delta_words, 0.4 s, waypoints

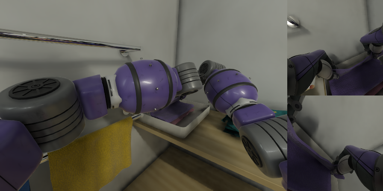R 188 171 624, 8 87 49, -61 -34 71, 0, tips 15 37 126, 24 49 125, 4 48 125, -10 43 56. L 68 171 493, 8 87 49, 61 35 -71, 0, tips 13 -37 126, 25 -48 125, 5 -50 126, -10 -43 56. Base. Head 0 15. Camera 1397, 0 26 97, 100 0 0

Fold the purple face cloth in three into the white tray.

R right 15 down 10 near 10 tipnear 4 tipright 3t502526491i498493497m501491495r500500500 L right 15 down 10 near 10 tipnear 4 tipright 3 open 1t504476492i496509497m500509495r500501501 B500500500 E500501
